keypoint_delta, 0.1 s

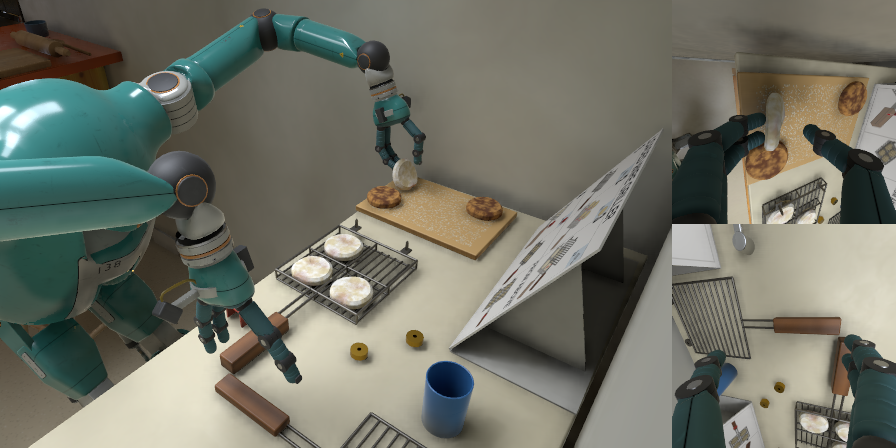R -107 494 445, 24 96 -13, -75 27 61, 126, tips 0 -75 146, 12 74 147, -12 74 147. L 160 527 1050, 34 90 -28, 70 -44 -56, 41, tips 0 30 146, 12 -28 147, -12 -29 147. Base. Camera 608, 0 56 83, 100 0 0

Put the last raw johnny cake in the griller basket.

Rt500500500i500500500m500500500 L512497490478517517489499509t500495500i500505499m500505499 B500500500
